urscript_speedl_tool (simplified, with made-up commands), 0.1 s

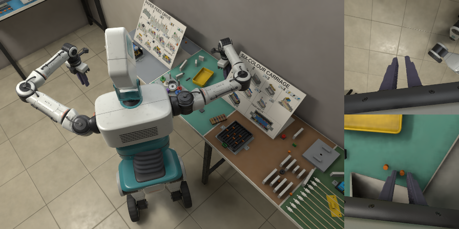R 280 1328 1183, 15 98 -12, 64 0 77, 27. L -582 1212 1082, 0 100 0, 86 0 -50, 19. Base. Camera 2150, -5 82 57, 100 6 0

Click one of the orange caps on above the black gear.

right: speedl(in_tool([0.003, -0.002, 0.018, 0.00, 0.00, 0.00]), a=5)
right: rq_move(201)
left: speedl(in_tool([0.000, 0.000, 0.000, 0.00, 0.00, 0.00]), a=5)
left: rq_move(218)
set_base([0.000, 0.000, 0.00])
